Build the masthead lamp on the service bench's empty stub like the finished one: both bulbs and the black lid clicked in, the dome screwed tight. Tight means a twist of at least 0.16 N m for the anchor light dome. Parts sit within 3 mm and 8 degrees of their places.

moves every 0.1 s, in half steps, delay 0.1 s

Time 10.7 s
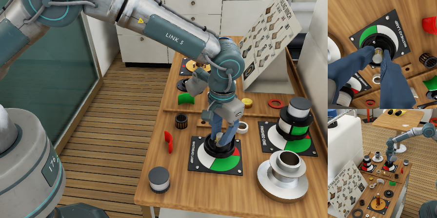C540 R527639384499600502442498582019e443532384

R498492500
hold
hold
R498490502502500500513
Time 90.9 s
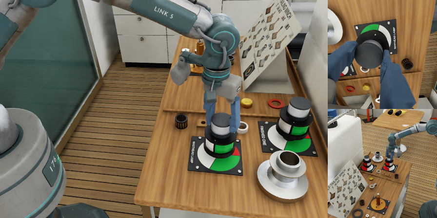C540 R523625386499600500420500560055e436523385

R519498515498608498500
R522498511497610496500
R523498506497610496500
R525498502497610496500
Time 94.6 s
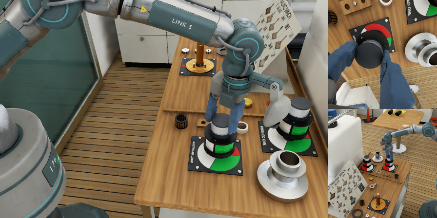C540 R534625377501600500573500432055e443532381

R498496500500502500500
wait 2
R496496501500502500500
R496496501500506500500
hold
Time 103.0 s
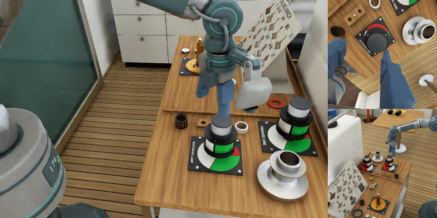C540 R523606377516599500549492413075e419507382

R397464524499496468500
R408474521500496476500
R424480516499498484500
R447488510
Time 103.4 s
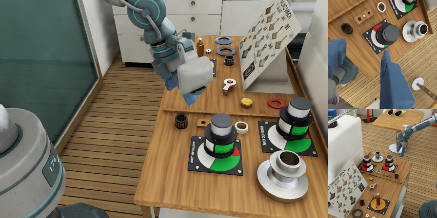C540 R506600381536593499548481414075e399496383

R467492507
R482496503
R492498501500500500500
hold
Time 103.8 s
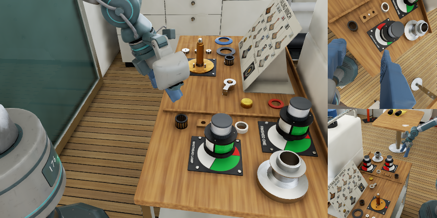C540 R499599382538592499548479414075e391493384

hold
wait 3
R500498498
hold
R498498500
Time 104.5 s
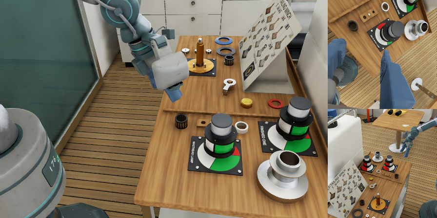C540 R499599382539592499547479414075e391493384

hold
hold
hold
hold
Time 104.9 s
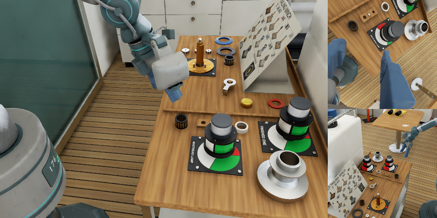C540 R499599382539592499547479414075e391493384

hold
hold
hold
hold
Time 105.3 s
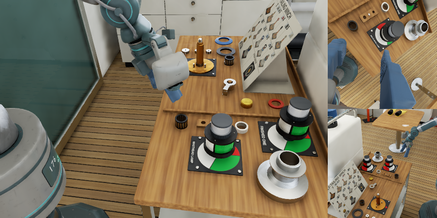C540 R499599382539592499548479414075e391493384

hold
hold
hold
hold
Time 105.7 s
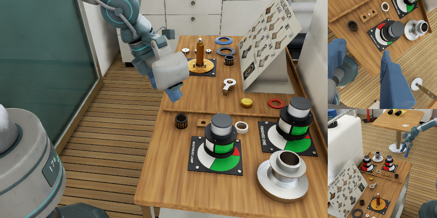C540 R499599382539592499548479414075e391493384

done
